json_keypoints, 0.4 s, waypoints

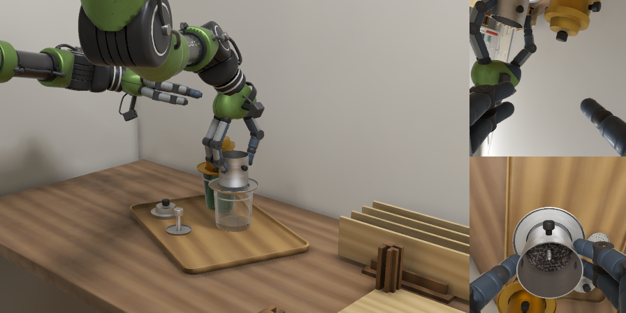R 602 -20 141, 0 0 -100, -98 20 0, 51, tips 0 -34 145, 12 34 147, -12 35 147. L 634 135 245, 40 -90 -17, 89 43 -16, 68, tips 0 43 146, 12 -42 147, -12 -42 147. Base. Camera -383 -856 532, 73 62 -28, 65 -76 1
{"right": {"points": [601.7, -19.9, 261.1, 636.3, -27.3, 141.1, 566.7, -13.4, 141.2], "thumb": [0.0, -33.8, 145.1], "index": [11.5, 33.8, 146.7], "middle": [-11.5, 34.5, 146.7]}, "left": {"points": [585.6, 242.7, 265.8, 672.8, 153.5, 238.2, 594.9, 116.1, 252.0], "thumb": [0.0, 42.7, 145.5], "index": [11.5, -41.9, 146.7], "middle": [-11.5, -41.9, 146.7]}, "base": [0.0, 0.0, 0.000]}

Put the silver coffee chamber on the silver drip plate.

{"right": {"points": [602.1, -20.5, 251.9, 629.4, -26.4, 131.8, 574.5, -15.5, 131.9], "thumb": [0.0, -25.1, 144.0], "index": [11.5, 26.9, 145.8], "middle": [-11.5, 26.5, 145.7]}, "left": {"points": [585.9, 242.8, 265.8, 673.2, 153.7, 238.1, 594.9, 116.1, 252.0], "thumb": [0.0, 43.0, 145.9], "index": [11.5, -42.8, 146.9], "middle": [-11.5, -42.8, 146.9]}, "base": [0.2, 0.1, 0.000]}
